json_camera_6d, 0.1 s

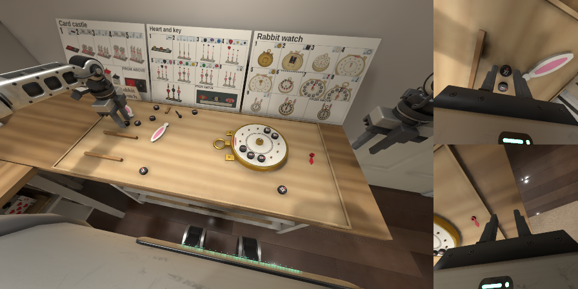R 444 8 431, 0 60 80, 93 29 -22, 35. L -373 -95 585, 0 60 80, 4 -80 60, 35. Base. Head 10 53. Camera 440, 0 -60 -80
{"right": {"position": [0.444, 0.008, 0.431], "rotation": [0.369, -0.743, 0.558, 0.929, 0.294, -0.223], "gripper": 0.035}, "left": {"position": [-0.373, -0.095, 0.585], "rotation": [-0.999, -0.029, 0.020, 0.035, -0.802, 0.597], "gripper": 0.035}, "base": [0.000, 0.000, 0.000], "head": [0.175, 0.928]}

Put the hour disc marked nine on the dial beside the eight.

{"right": {"position": [0.444, 0.008, 0.431], "rotation": [0.369, -0.743, 0.558, 0.930, 0.294, -0.222], "gripper": 0.035}, "left": {"position": [-0.373, -0.092, 0.588], "rotation": [-0.999, -0.029, 0.021, 0.036, -0.801, 0.597], "gripper": 0.035}, "base": [0.000, 0.000, 0.000], "head": [0.175, 0.927]}
